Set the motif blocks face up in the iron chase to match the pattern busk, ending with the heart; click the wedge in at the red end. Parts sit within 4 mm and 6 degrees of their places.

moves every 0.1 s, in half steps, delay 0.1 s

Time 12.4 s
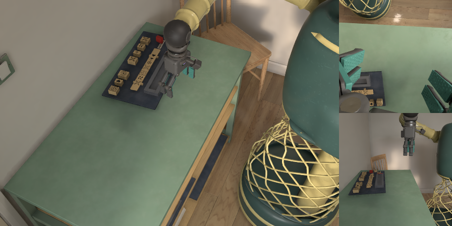C550 R501740484500600500435500424112e561684588

hold
B500500505
B500500518
R500500497 B500500535
B500500550
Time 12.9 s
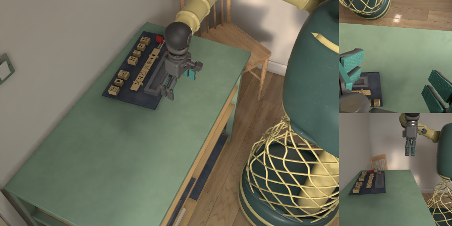C550 R502740479500600500438500422112e560684586

R501500496 B500500561
R502500497 B500500566
B500500566
B500500560
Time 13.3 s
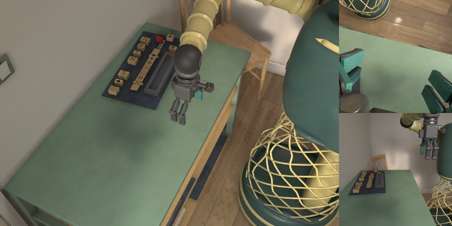C550 R510740451500600500453500412112e548684568

B500500549
B500500534
B500500517
R499500504
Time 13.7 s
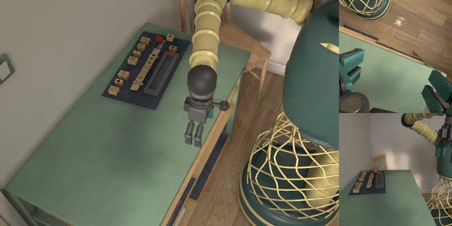C550 R518740432500600501464501407112e540684551

R498500506
hold
hold
hold
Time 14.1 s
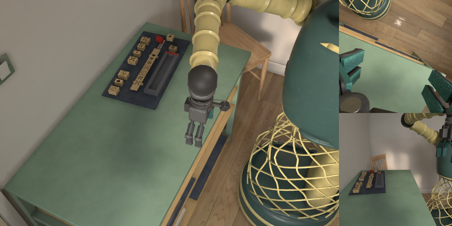C550 R518740432500600500465500406112e540684551

hold
R499502502500500500460
R498504506500500500460
R492508519500500500460
R483512540500500500460
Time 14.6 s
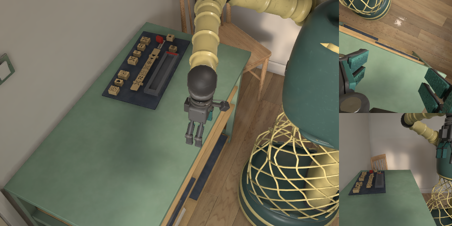C550 R518741433500600500465500406082e539685552

R471514566500500500474
R460518586
R455524599
R454528604
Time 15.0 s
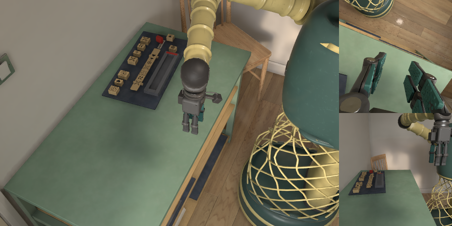C550 R512744446500600500465500406047e538687563

R454528604
R454530604
R453534605
R453536605
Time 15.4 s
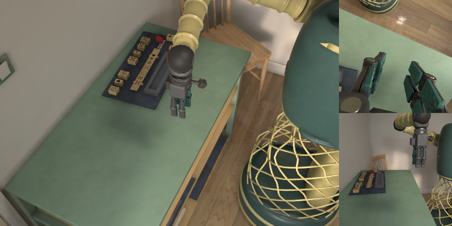C550 R501751471500600500465500406047e538692588

R454540604
R454540604502498501500
R454540604
R454540604
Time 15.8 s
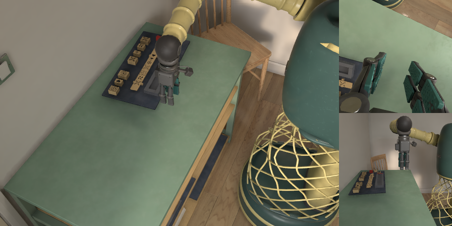C550 R491759493500600500466500406047e541698605

R455542602
R457546603
R454544604
R453544605
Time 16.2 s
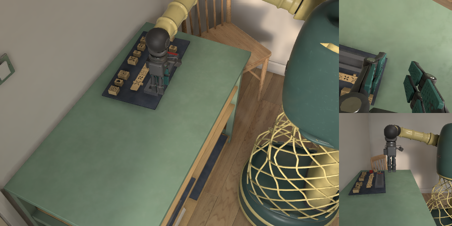C550 R481769516500600500466500406047e545705619

R454542604
R454542604
R456542605
R456540605
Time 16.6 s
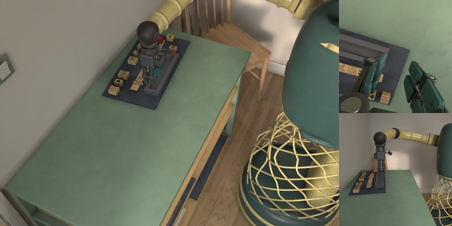C550 R471778538500600500466500406047e549711630

R455538602500498500500e517530536
R455538602e514532531
R454536604e513528528
R454532604502500501500e515526527
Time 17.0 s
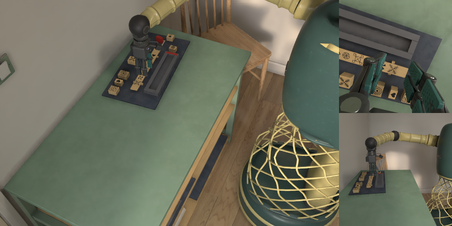C550 R462785558501600500466500406047e552716636

R455530602
R455526602
R457524601
R459522595
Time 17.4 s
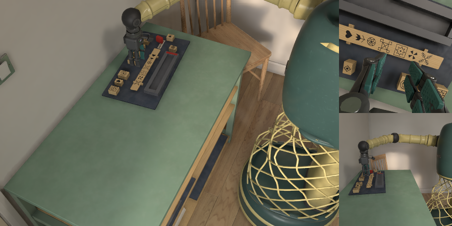C550 R452792580501600500467500406047e555721641

R468516574502500501500
R477512548
R489508524
R495506509
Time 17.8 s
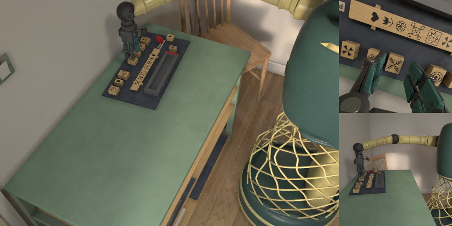C550 R445796596500600500467500406047e555724642

hold
hold
hold
hold
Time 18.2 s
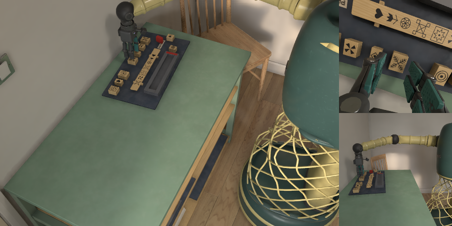C550 R444796598500600500467500406047e555725642

hold
R500498497
R501498496
hold
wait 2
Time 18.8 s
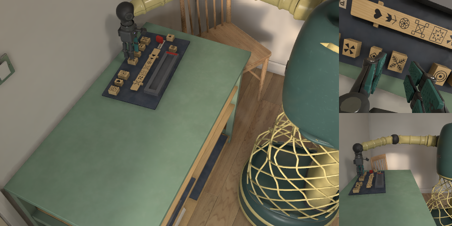C550 R444796597500600500467500406047e555725642

R497506498
R495512496500502500500
R495520496500504500500
R496524499
R498528499
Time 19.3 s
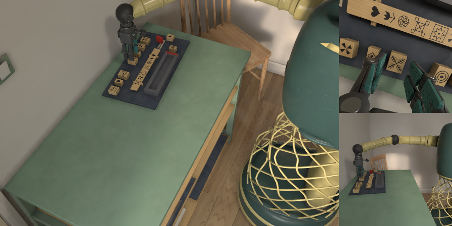C550 R443799597500600500465500406047e554726641

R498528499
R498522499
R501514498
R501506498
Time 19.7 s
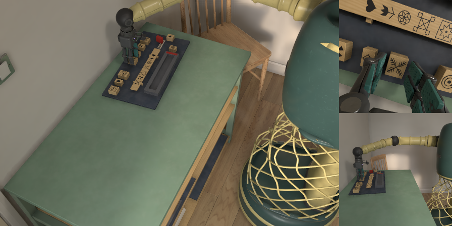C550 R443805597500600500465500406047e553729640

hold
hold
hold
R500500500500500500482
hold
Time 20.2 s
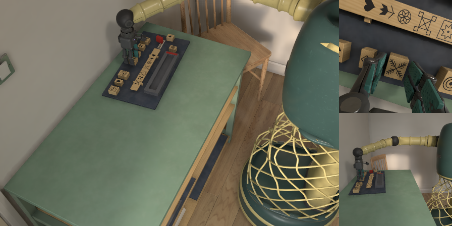C550 R443805596500600500465500406047e553729640

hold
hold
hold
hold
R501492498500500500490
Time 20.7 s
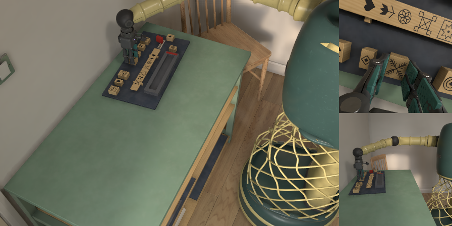C550 R443806597500600500465500406034e553729640

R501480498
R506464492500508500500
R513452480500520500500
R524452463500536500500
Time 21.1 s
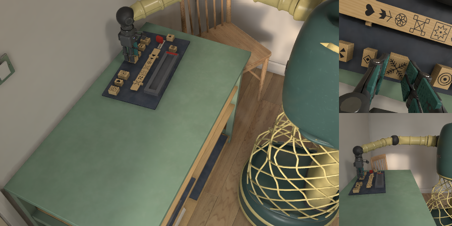C550 R444800595500600500461500408035e554727640

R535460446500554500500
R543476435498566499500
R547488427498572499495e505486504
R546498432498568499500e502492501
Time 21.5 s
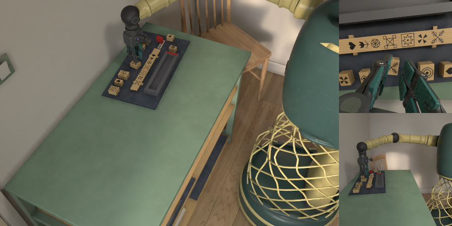C550 R452793584500600500427500432025e556721642

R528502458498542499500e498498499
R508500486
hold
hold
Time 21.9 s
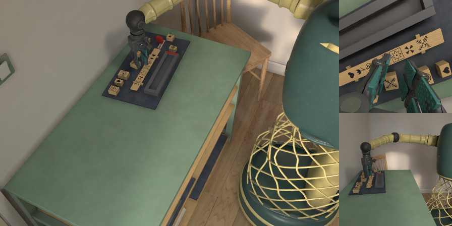C550 R457793577500600500412500453029e556720642

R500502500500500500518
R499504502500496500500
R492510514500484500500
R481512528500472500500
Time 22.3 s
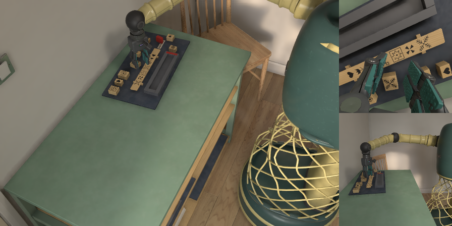C550 R456794577500600500413500450047e556720642

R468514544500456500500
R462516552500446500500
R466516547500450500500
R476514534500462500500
